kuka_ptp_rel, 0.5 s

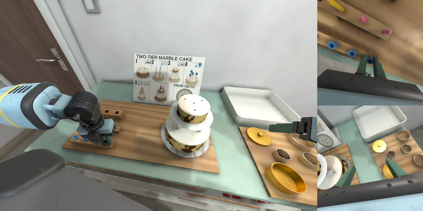R joints 99 58 -45 136 65 -103 64, 477 -266 226, 60 0 -80, -1 -100 -1, 88. L joints 132 77 -112 139 -96 81 -95, 345 318 50, 1 0 -100, 39 -92 0, 19. Torso joints 367. Base. Head 20 43. Camera 206 28 473, 69 25 -68, 34 -94 0

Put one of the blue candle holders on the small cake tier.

L: PTP_REL {A1 2.25, A2 0.51, A3 2.59, A4 0.48, A5 3.85, A6 2.91, A7 -0.39}
L: GRIP(11.9)
